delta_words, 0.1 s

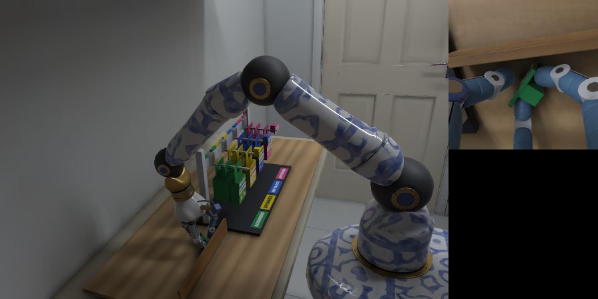R -103 636 797, 24 97 4, -86 23 -46, 23, tips 0 -18 147, 18 10 147, -18 10 147. Base. Camera 673, -3 42 91, 100 7 0

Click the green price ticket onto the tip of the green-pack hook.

R right 0 close 9t500505500i496497500m505498500 B500500500
